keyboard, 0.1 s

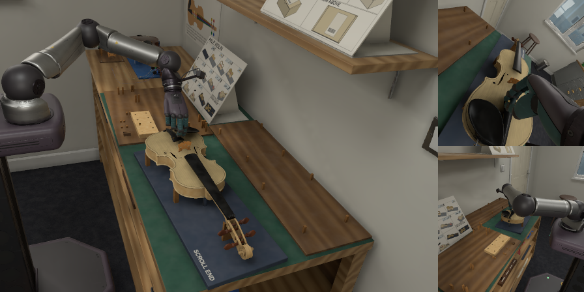R -81 637 1129, 1 100 1, 30 0 -95, 0, tips 15 39 123, 24 52 125, 6 51 125, -10 42 59, -22 41 53. Base. Camera 775, 4 52 86, 100 -8 0

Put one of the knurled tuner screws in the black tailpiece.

> e11
